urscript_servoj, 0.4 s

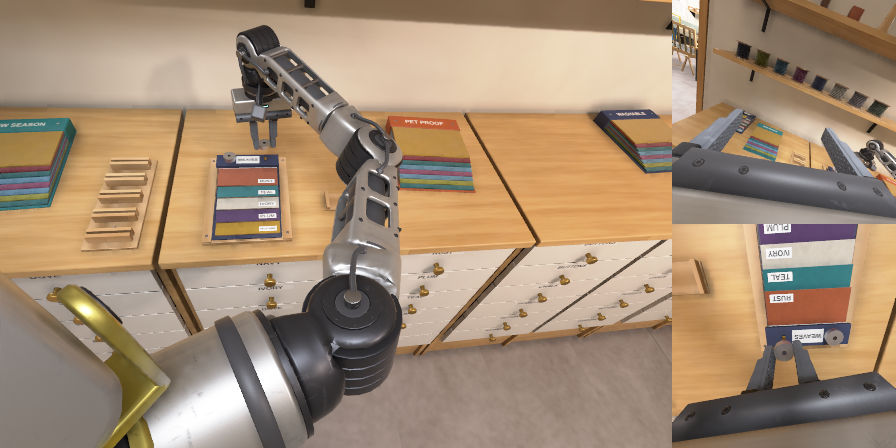R joints 78 42 -63 63 -107 103 -150, 556 -344 96, 0 0 -100, 22 98 0, 26. L joints 52 72 19 143 -103 84 51, 342 273 450, 97 -22 -7, -21 -97 14, 110. Torso joints 456. Base. Camera -37 -111 622, 49 -39 -78, -51 -86 11
servoj([1.3686, 0.7291, -1.0983, 1.0921, -1.8668, 1.7953, -2.6265]) # right
rq_move(196) # right
servoj([0.9152, 1.2590, 0.3264, 2.4980, -1.7925, 1.4615, 0.8966]) # left
rq_move(0) # left
set_torso([0.456])
set_base([0.000, 0.000, 0.0000])

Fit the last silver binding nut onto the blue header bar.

servoj([1.3381, 0.7351, -1.1028, 1.0977, -1.8704, 1.7636, -2.6258]) # right
rq_move(219) # right
servoj([0.9160, 1.2597, 0.3251, 2.4978, -1.7924, 1.4607, 0.8972]) # left
set_base([0.000, 0.000, 0.0003])
